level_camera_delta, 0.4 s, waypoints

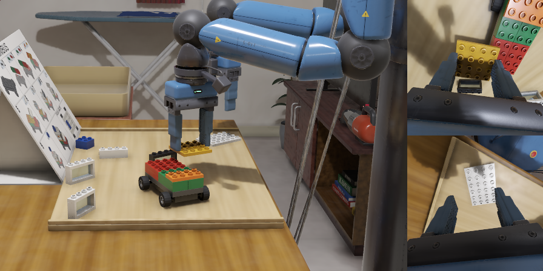R 49 378 1639, 0 100 0, 66 0 -75, 62. L -18 380 1298, 0 100 1, -86 0 -51, 56. Base. Camera 482, 1 27 96, 100 -2 0

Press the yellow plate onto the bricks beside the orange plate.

R500500500 L472504443499505500489 B500500500
